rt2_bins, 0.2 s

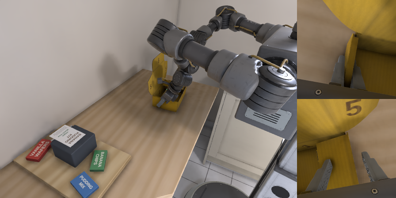R 563 -115 987, 42 13 -90, 29 -96 0, 61. L 522 84 930, 49 14 -86, 28 -96 0, 9. Base. Camera 49 785 1517, 52 -66 -55, -77 -63 3

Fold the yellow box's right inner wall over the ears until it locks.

0 136 129 116 131 119 128 175 128 128 128 128 128 128 255 128 128 128
